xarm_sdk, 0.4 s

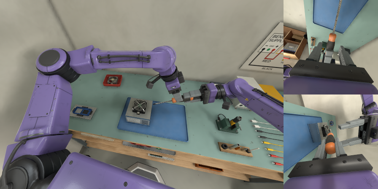R 489 -105 240, -24 91 -35, -7 34 94, 29. L 473 -55 272, 13 -46 -88, 96 27 0, 56. Base. Head 16 50. Camera 124 22 642, 62 18 -77, 28 -96 0
right.set_servo_cartesian([488.7, -105.2, 240.5, 110.2, -0.8, -165.5])
right.set_gripper_position(258)
left.set_servo_cartesian([473.2, -54.6, 272.0, -180.0, 28.4, 105.7])
left.set_gripper_position(503)
base.move(0.0, 0.0, 0.0)
head.move(16.1, 50.0)

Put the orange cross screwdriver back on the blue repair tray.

right.set_servo_cartesian([488.7, -105.5, 240.6, 110.1, -0.8, -165.5])
right.set_gripper_position(168)
left.set_servo_cartesian([476.6, -66.3, 251.2, -180.0, 28.5, 105.6])
base.move(0.0, 0.1, 0.0)
